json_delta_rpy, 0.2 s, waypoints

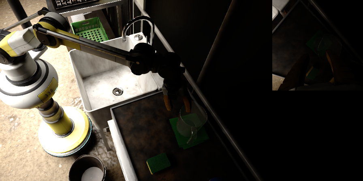R 881 72 588, 33 -1 -95, 94 9 32, 62. Camera 866 -381 1342, -22 51 -83, 92 40 0

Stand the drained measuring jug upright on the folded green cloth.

{"arm": {"position": {"x": -18.9, "y": -1.6, "z": 41.0}, "rotation": {"roll": 2.2, "pitch": -1.2, "yaw": 0.0}, "grip": 0.92}}
